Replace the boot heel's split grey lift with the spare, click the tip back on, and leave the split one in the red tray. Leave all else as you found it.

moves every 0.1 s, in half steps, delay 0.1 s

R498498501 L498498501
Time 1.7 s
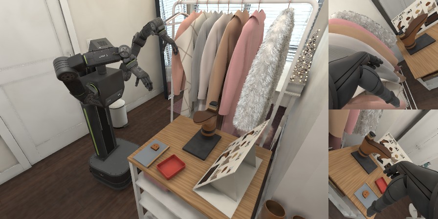C532 R469597469500600500590500456081t513490603i518589604m503590605r489590602l476588586e378565450 L506572551500600500410500544080t513510603i518411604m503410605r489410602l476412586e447561618

hold
Li501500500r500509501l500502501
Lm501500500r500536496l502520506
R497500500 Li502500500m502500500r502554473l505545497
Lr502544457l506552473
Lr502520462l504533460
hold
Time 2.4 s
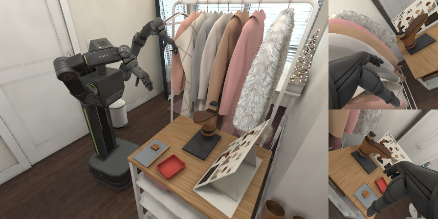C532 R469597469500600500590500456081t513490603i518589604m503590605r489590602l476588586e378565450 L506572552500600500410500544080t513510603i520411604m505410605r491464578l481457583e447561618

Ll500500488
Lr500500498l501500498
R498494501 L496496501r500500498l500500498
R498486501e503488500 L496486501e502488499
R497472502e502472499 L497472500r500500498e502472499
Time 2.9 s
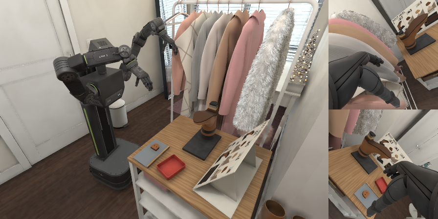C532 R469597469500600500590500456081t513490603i518589604m503590605r489590602l476588586e378565450 L506572552500600500410500544080t513511603i520411604m505410605r491467558l482468551e447561618

R496456501e502456499 L497456500e502456499
R496442501e501446502 L498442501e502446496
R497432500e502442503 L497432502e500442493
R498432501e504442502 L498432501e500442493
R498436501e503444500 L497438500e501442494
